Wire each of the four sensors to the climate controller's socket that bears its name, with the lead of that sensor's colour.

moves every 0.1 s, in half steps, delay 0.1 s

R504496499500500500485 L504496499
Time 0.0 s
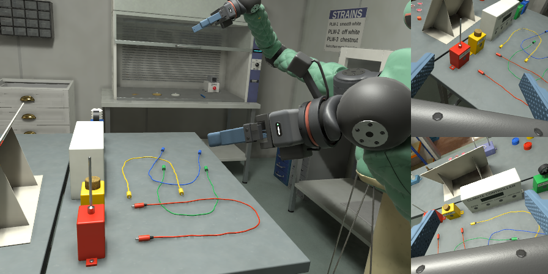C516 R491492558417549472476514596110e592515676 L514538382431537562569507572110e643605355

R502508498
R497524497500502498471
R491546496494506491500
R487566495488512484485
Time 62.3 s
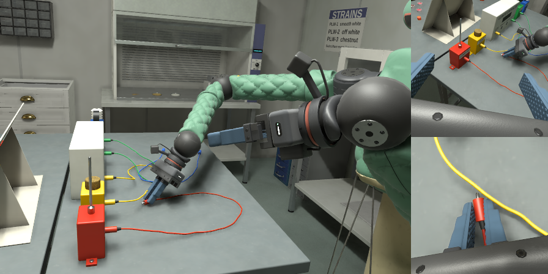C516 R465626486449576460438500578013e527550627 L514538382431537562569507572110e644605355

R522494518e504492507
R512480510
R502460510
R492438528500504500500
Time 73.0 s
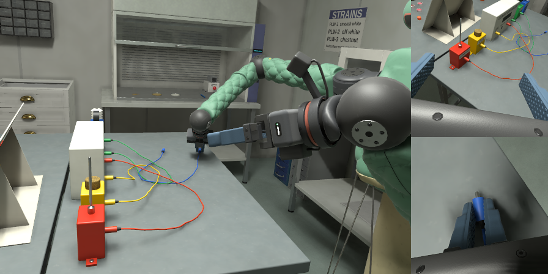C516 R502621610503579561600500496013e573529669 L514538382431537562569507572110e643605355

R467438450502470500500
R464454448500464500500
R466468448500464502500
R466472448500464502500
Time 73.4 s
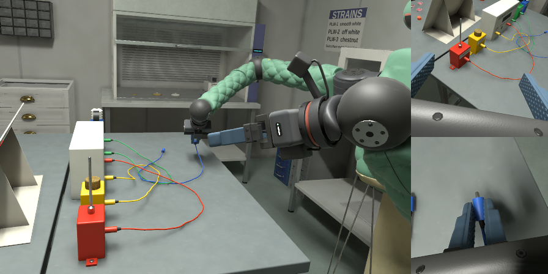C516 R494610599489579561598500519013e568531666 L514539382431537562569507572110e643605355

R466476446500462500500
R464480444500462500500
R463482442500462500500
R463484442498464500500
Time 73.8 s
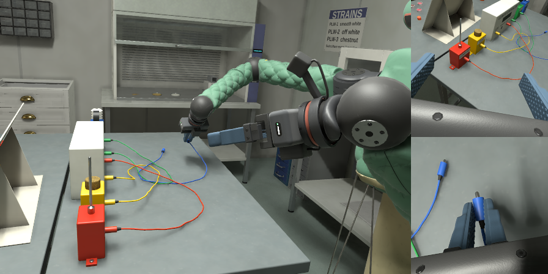C516 R486606588473579555589499545013e563532663 L514538382431537562569507572110e643605355

R463486442498462502500
R461488443500462502500
R461490443500462500500
R461492443500462500500
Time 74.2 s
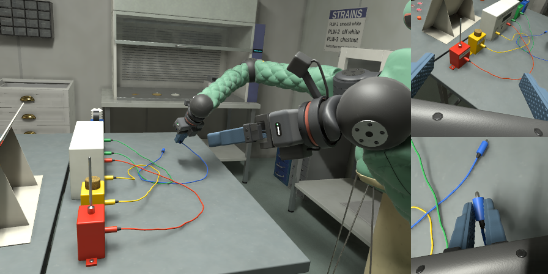C516 R477603575458579546574500568013e558534659 L514538382431537562569507572110e643605355

R463494440498462500500
R463494442498464502500
R461496443500462502500
R461498443500462500500
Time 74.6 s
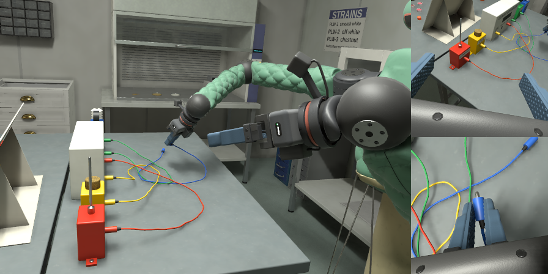C516 R468603563447579532552500585013e553536656 L514539382431537562569507572110e643605355

R461498441498462500500
R461500443498464500500
R462502445500464502500
R462504445500462502500
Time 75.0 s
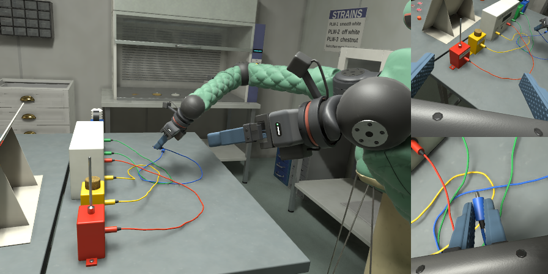C516 R458604550441579516526500596013e548538652 L514539382431537562569507572110e643605355

R462506445498462500500e470508474
R462506447498464500500e470506474
R458506448500462500500e469508470
R458512448500462500500
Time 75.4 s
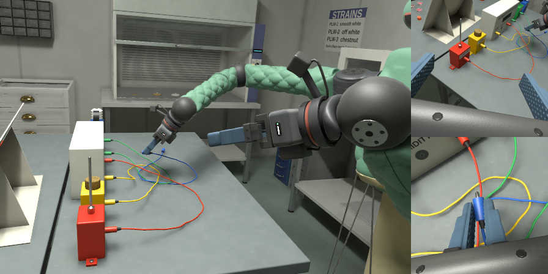C516 R449606539438579499499500600013e544539647 L514539382431537562569507572110e644605355

R451518445498464500500
R446522446498470502500
R446526456500482502500
R450526466500492500500
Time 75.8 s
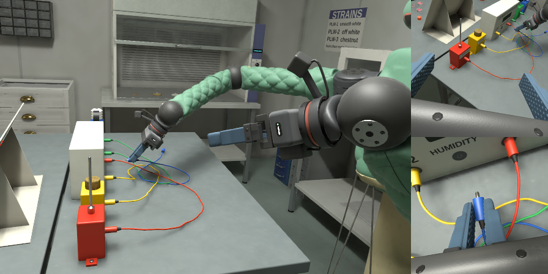C516 R438611527440579484475500597013e537542640 L514539382431537562569507572110e644605355

R467518480500498500500
R484508491
hold
hold
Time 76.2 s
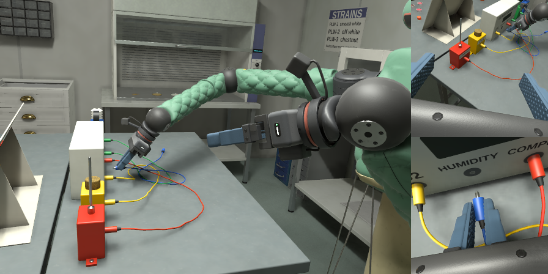C516 R431616524441579483473500596013e533544636 L514539382431537562569507572110e644605355

hold
hold
R491498496
R480498494e480500476
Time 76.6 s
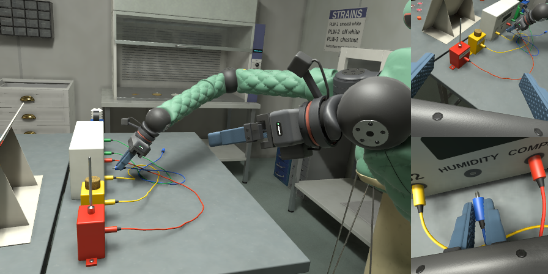C516 R431615524441579483473500596013e533544635 L514538382431537562569507572110e644605355

R478496492e477504470
R478494492e480504474
R484496493e480510472
R485494495
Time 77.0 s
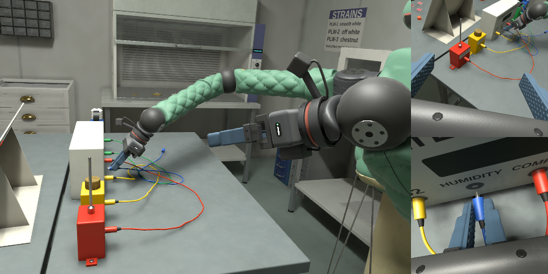C516 R425616522441579483473500596013e530544632 L514539382431537562569507572110e644605355

R485496495
R483496496
R481496496499500504500
R483496496
